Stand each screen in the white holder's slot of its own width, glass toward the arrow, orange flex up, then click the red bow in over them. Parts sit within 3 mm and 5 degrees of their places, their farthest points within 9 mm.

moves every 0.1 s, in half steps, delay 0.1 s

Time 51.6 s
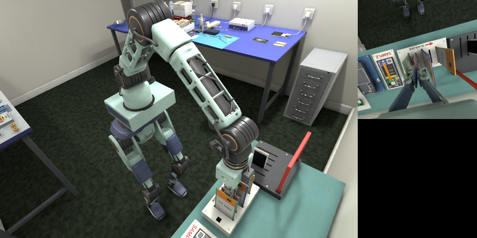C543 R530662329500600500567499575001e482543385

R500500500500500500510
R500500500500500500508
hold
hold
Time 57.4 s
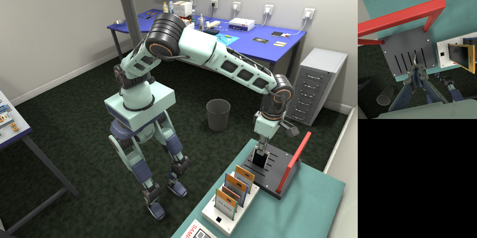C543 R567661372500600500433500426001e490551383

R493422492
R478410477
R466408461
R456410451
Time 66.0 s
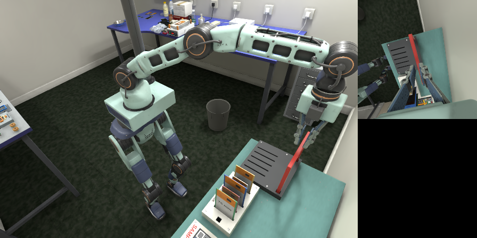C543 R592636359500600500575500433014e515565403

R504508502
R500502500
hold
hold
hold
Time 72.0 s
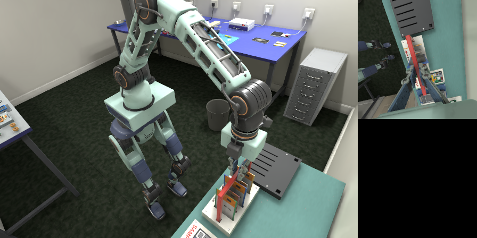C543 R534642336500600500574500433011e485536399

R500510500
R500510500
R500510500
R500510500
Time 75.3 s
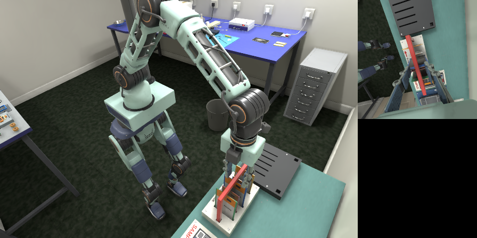C543 R534647335500600500574500433045e487537398

R499488502
R499476502
R500460500
R499448502
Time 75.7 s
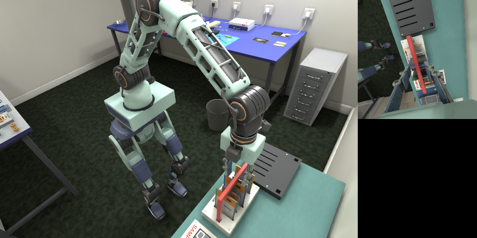C543 R534643336500600500574500433045e485536399

R491438509
R481438519
R468448530
R460464535
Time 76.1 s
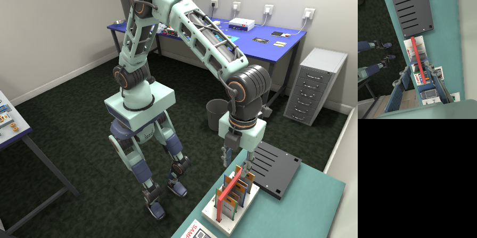C543 R532632338500600500574499433045e481532403

R461474534
R466480529
R474486522
R482490515
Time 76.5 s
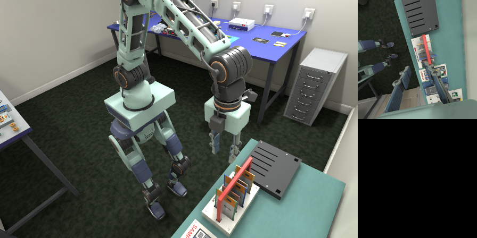C543 R523625346501600499574499433045e472524412

R490494510
R495496504
hold
hold
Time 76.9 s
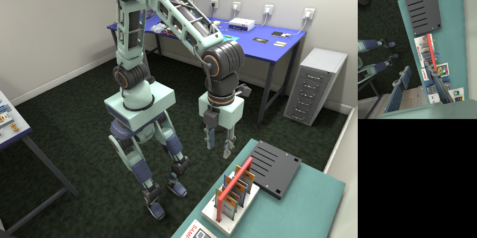C543 R521624347500600500574499433045e471523413

hold
hold
hold
hold
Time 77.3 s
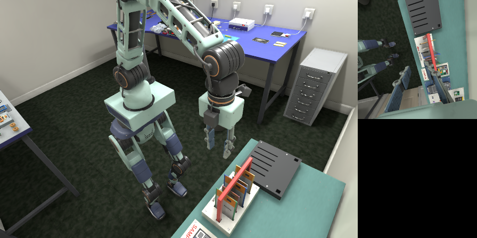C543 R521624347500600500574500433045e471523413

hold
hold
hold
hold
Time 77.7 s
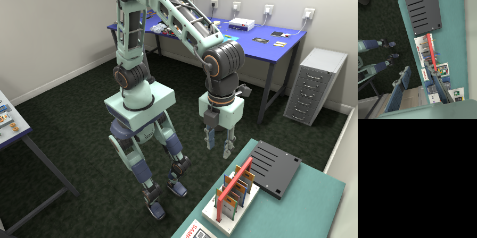C543 R522624347500600500574500433045e471524413

done
